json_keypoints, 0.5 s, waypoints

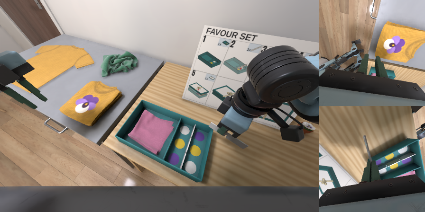R 372 -195 100, 1 0 -100, -74 67 0, 2. L 428 357 171, -7 -15 -99, 90 -43 0, 20. Base. Head 0 53. Camera 216 0 431, 60 0 -80, 0 -100 0
{"right": {"points": [371.1, -194.7, 220.1, 379.9, -202.0, 100.1, 363.9, -187.4, 100.0]}, "left": {"points": [436.6, 375.0, 289.0, 446.0, 348.1, 170.8, 410.0, 365.3, 170.7]}, "base": [0.0, 0.0, 0.000], "head": [0.001, 0.929]}

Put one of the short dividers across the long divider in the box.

{"right": {"points": [331.2, -73.3, 208.5, 340.4, -77.2, 88.5, 322.4, -68.5, 88.5]}, "left": {"points": [436.5, 375.1, 289.1, 445.9, 348.1, 170.9, 410.0, 365.2, 170.8]}}
